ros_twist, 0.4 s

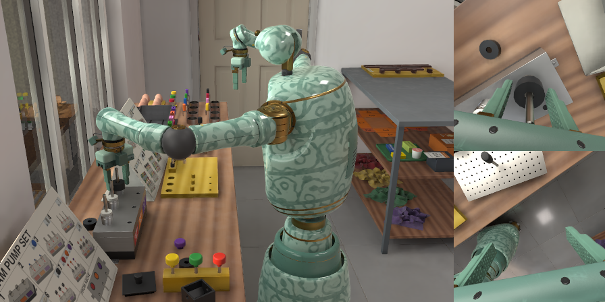R 404 -429 253, 0 0 -100, 0 -100 0, 110. L 553 383 111, -1 0 -100, -41 -91 1, 53. Base. Camera -251 1640 807, 30 -88 -37, -95 -33 0

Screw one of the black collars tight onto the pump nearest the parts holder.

right_twist: {linear: {x: 0.000, y: 0.000, z: 0.000}, angular: {x: 0.00, y: 0.00, z: 0.00}}
right_gripper: {position: 0.110}
left_twist: {linear: {x: 0.001, y: 0.002, z: -0.001}, angular: {x: 0.02, y: -0.01, z: 2.09}}
left_gripper: {position: 0.053}
cmd_vel: {linear: {x: 0.000, y: 0.000}, angular: {z: 0.000}}
